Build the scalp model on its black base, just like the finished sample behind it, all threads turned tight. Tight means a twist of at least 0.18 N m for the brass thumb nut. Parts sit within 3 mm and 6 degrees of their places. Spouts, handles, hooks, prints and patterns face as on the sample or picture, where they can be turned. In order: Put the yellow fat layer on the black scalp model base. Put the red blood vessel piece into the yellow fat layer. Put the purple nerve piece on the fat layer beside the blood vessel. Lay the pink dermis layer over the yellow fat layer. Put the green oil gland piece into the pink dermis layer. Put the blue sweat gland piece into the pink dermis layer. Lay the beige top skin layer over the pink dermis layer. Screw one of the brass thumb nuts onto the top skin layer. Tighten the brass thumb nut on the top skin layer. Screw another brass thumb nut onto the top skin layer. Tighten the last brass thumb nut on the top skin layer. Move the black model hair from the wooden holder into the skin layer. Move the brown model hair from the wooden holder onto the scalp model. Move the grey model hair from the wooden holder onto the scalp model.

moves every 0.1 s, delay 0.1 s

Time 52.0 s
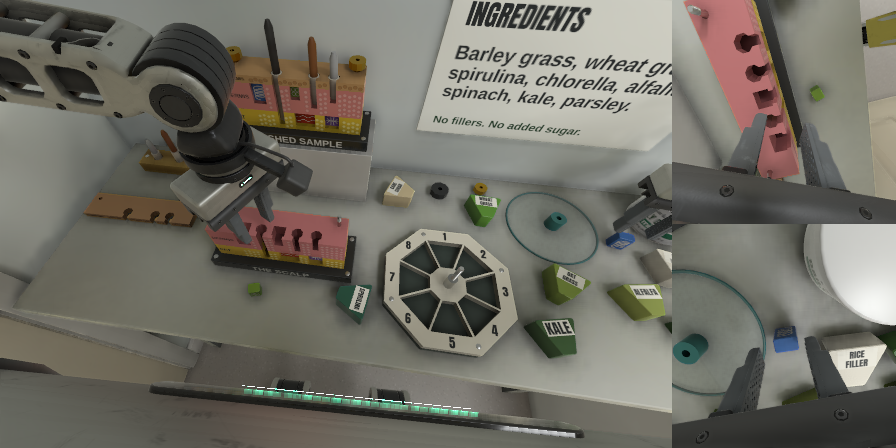C557 R633610318499600501596501471041e630527251 L474589304501600501434501425034e403520300 E505557

L489532480499539500500e492513495
L491541484500532500500e498519499
L494544488500524500500
L497534493500513500500
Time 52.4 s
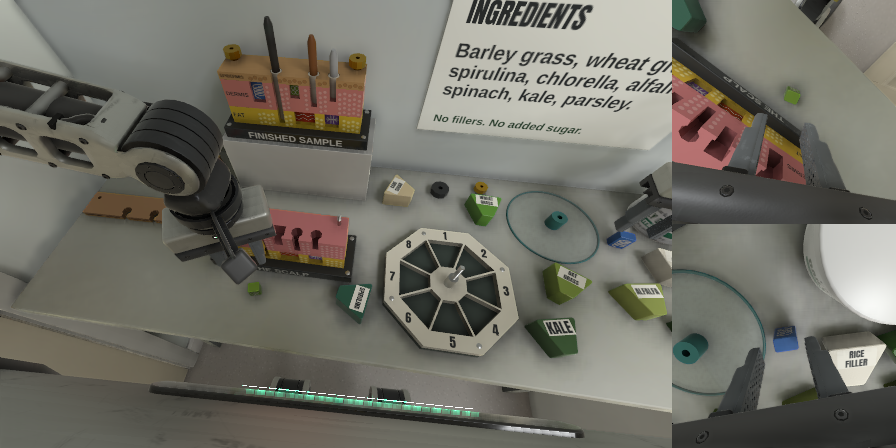C557 R633609318499600501596501471041e630526251 L469601296501600500404501472034e400525298 E505557

L499521497500505500500
L500511500
L500505501
L500502500
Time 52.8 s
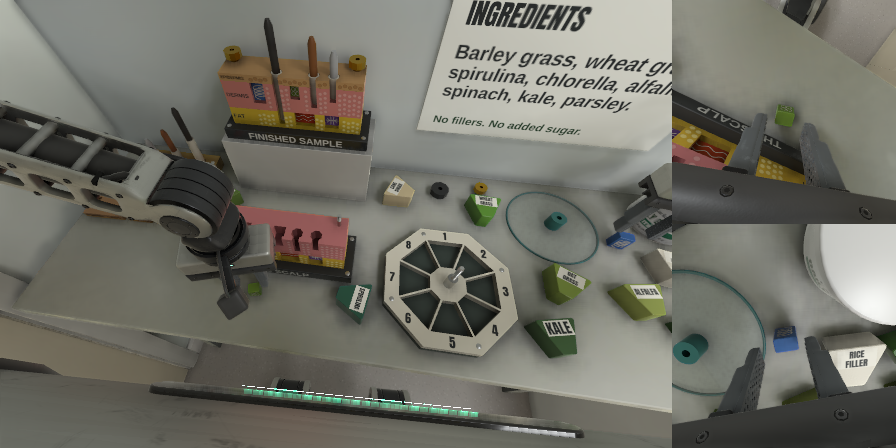C557 R633609318499600501596501471041e630526251 L468612294501600500401501485034e401531299 E505557

L500501500500500500500
L500500500
hold
L500500500
L500505499500497500500
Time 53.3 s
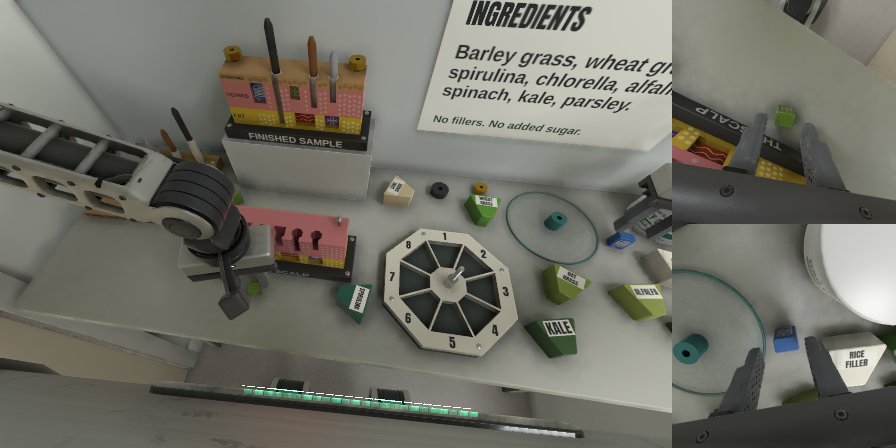C557 R633609318499600501596501471041e630526251 L468612294501600500401501485034e401532299 E505557

L500510499500495500500
L499510499
L499508499
L500505500
